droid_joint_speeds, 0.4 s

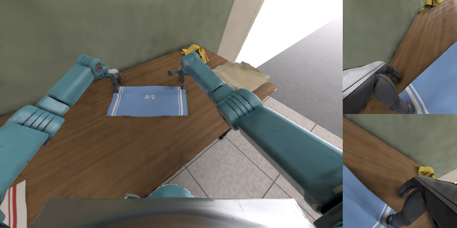R joints 75 -7 -38 34 14 -60 29, 724 -61 815, -1 0 -100, 100 2 -1, 62, tips 15 7 124, 21 84 125, 4 84 125. L joints 67 30 -43 59 40 -61 18, 703 314 815, -1 0 -100, -100 -2 1, 73, tips 15 -3 125, 21 -90 125, 4 -91 125. Torso joints 235. Base. Head 0 55. Camera 170 0 1278, 57 0 -82, 0 -100 0

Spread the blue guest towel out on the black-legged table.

[0.12, -0.08, 0.02, -0.30, 0.03, 0.14, -0.06, 0.41, 0.002, 0.003, 0.000, 0.000, 0.000, 0.000, 0.000, 0.000, 0.000, 0.05, -0.06, 0.00, -0.14, 0.01, 0.05, -0.06, 0.28, 0.000, -0.003, 0.000, 0.000, 0.000, 0.000, 0.000, 0.000, 0.000, 0.000, 0.000, 0.000, 0.000, 0.00, 0.00]
